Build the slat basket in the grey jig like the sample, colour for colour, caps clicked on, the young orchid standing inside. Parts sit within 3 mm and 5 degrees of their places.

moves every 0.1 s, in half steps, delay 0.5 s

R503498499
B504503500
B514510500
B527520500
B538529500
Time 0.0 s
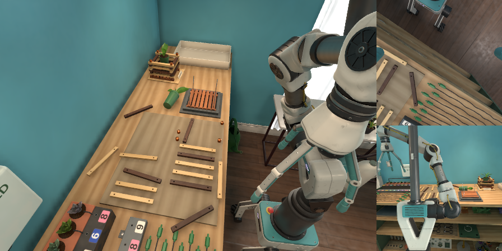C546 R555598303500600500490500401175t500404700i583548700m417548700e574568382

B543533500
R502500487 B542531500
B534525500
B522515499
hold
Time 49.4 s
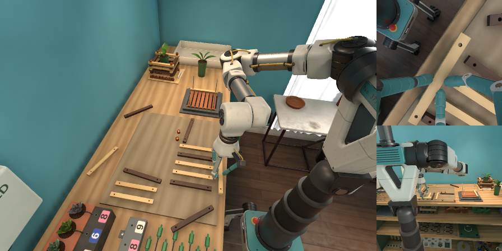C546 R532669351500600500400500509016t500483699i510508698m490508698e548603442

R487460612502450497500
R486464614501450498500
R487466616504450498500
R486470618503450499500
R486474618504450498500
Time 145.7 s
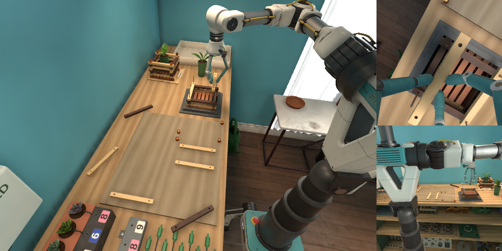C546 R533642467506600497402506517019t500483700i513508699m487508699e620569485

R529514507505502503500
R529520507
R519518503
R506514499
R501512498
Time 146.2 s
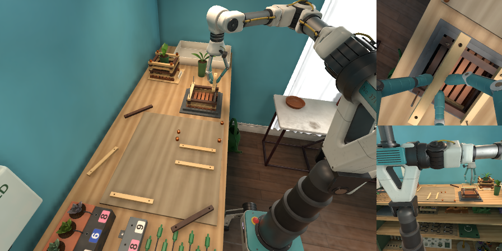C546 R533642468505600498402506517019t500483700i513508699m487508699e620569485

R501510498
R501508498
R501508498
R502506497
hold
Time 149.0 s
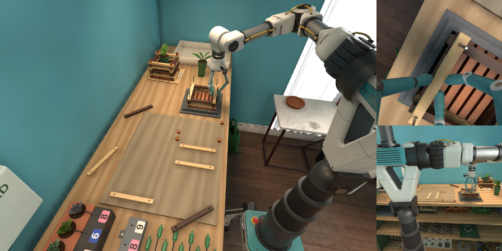C546 R537662469504600500402504518019t500483700i513508699m487508699e623573485

R490426476502488501500
R474416449500478500500t500496499i505503500m495503500
R460416423500472500500
R447428399500466500500
R439442387500464500500e409452489
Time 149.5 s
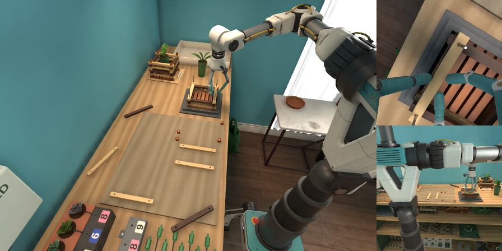C546 R537660469504600500402504518025t500480700i516509699m484509699e624573485

R434458379500462500500e394448482
R432470375499462502500e390450474
R432480375499462502500e391452468
R432488375499464502500
R432492375499464502500
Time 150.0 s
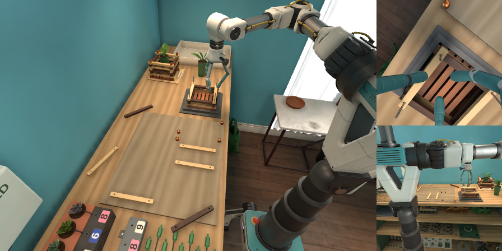C546 R530645459503600501400503503039t500474699i522513699m478513699e616568484

R432498372497464501500
R433502373497464501500
R432506375497464501500e393480433
R432510375499462502500
R432512375499462502500
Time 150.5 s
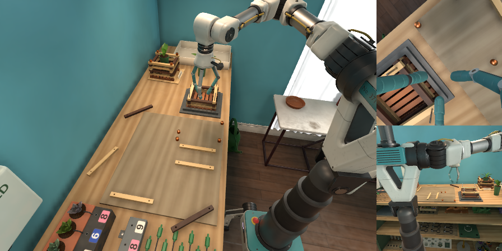C546 R516639433503600502403503476039t500474699i522513699m478513699e592557479

R433514373499462502500
R432516375498464503500e409504413
R434520376498464503500e412506405
R434522376498464503500
R434524376499464502500
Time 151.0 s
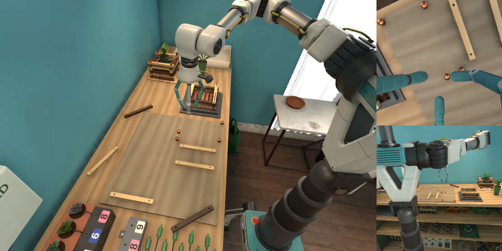C546 R500640407502600502413503451039t500474699i522513699m478513699e567551465

R433528378499462502500
R433530378499462502500
R434532379499462502500e441532383
R434536379499464502500
R436540380499464502500
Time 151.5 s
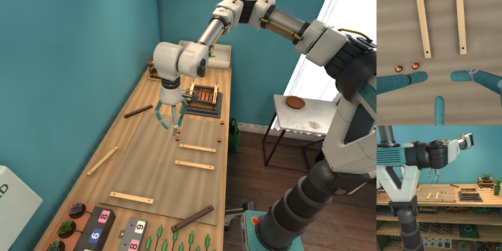C546 R487643384501600502427502431039t500474699i522513699m478513699e546552445

R435546382498464503500
R439550387498464503500
R445550398498468503500e479558373
R456550415499472502500e490552382
R467546437499478502500e497544407
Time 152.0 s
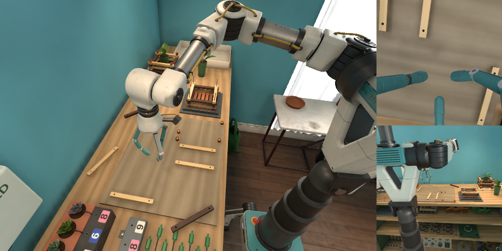C546 R470651356501600501451502413039t500474699i522513699m478513699e532558421

R478542457499482502500e500538428
R488534475499488502500
R494524487
hold
hold
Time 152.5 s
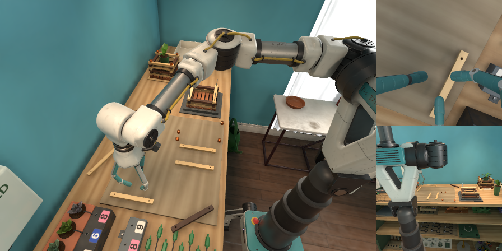C546 R458660335501600500472501404039t500474699i522513699m478513699e525570393

hold
hold
R494510498
R488522497
R486534496
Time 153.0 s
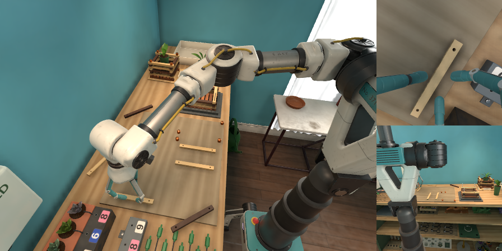C546 R454669328501600500483500402039t500474699i522513699m478513699e525575383

R491534496
R497528498
R501518498
R503510499
R504502498
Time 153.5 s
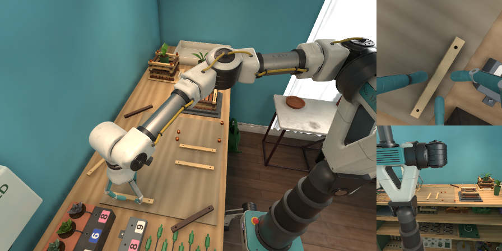C546 R452671328500600500482500402039t500474699i522513699m478513699e525577382

hold
hold
hold
R503500499t500505500i495497500m505497500
Rt500510500i490494500m509494500
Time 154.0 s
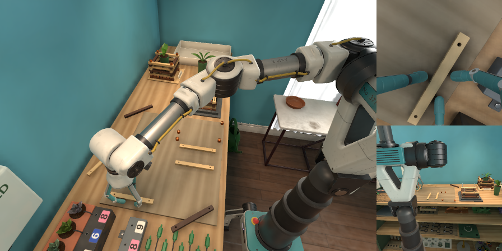C546 R451676328501600500482500402039t500474699i522513699m478513699e526581378

Rt500511500i490494500m510494500
Rt500501500i497498499m503498499
R504488498t500504498i495496497m506496497
R504476498m504496498
R508454506t500506499i495497499m505496499
R514436519
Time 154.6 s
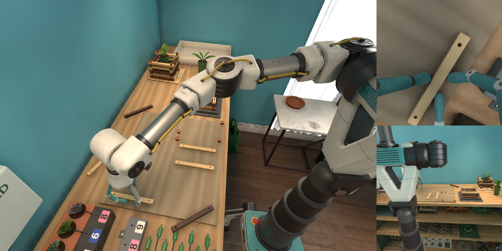C546 R451676328500600500482500402024t500481699i515509700m484509700e526582378

R528422545502500501500e494440585
R541418571i497496499e498432614
R555422594e506430634
R561432606501500498500e517440637
R565442611e526448633
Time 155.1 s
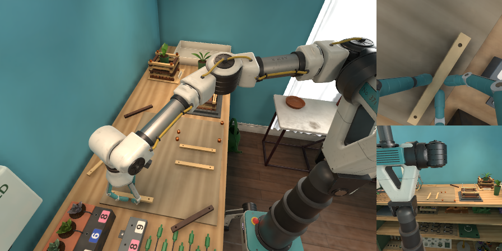C546 R452672328500600500482500402017t500482699i511508698m489507699e526580380

R567452612502500497500e535460627
R568458613e541464622
R567464615e547468616
R567466615t500506498i499496499
R569470616503500499500
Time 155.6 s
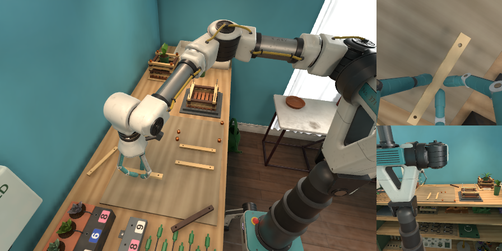C546 R461657345499600501482500402016t500482699i510508698m490507699e526566404

R569472616
R568474618504500498500t500505499i497497499
R568476618e580490600
R568478618e583490592
R568480618
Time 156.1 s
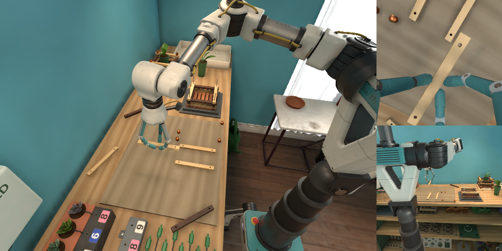C546 R475649370500600501482501402016t500482699i510507698m490508699e536557431

R568482618503500499500
R568484618
R570486619504500498500e603512576
R568486618e604510567
R570488619
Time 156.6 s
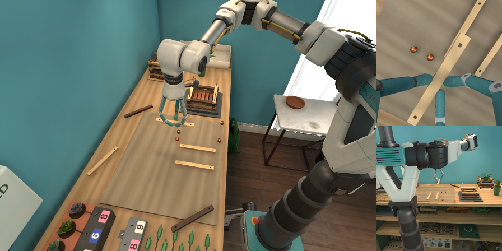C546 R489644395500600503482503402016t500482699i510508698m490508699e553554454

R568492618
R569492616503500499500
R561496606
R554498592
R541500571503500499500
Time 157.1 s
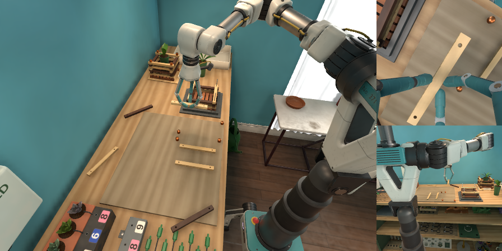C546 R502641418500600504482504402016t500482699i510508698m490508699e574556471

R534502554
R523504534
R514504522503500499500
R508502510
hold
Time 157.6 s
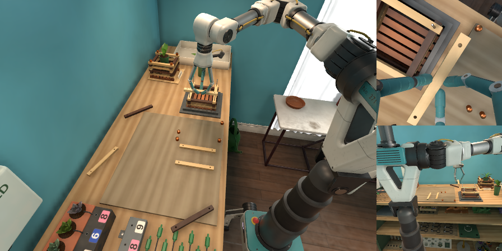C546 R517641444500600505483505402016t500482699i510508698m490508699e597562481

hold
hold
R498506511
R494514520502498501500
R494520520
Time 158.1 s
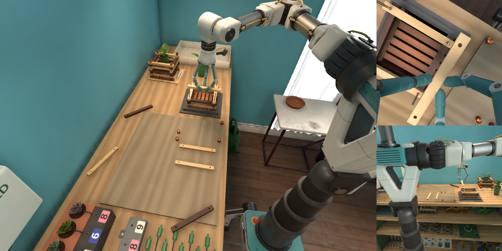C546 R520642451501600506483506402016t500482699i510508698m490508699e604564483

R498518511t500505498i499496499
R499514502
R501510498e504498501
R502510497i498497499
R502508497
R502508497
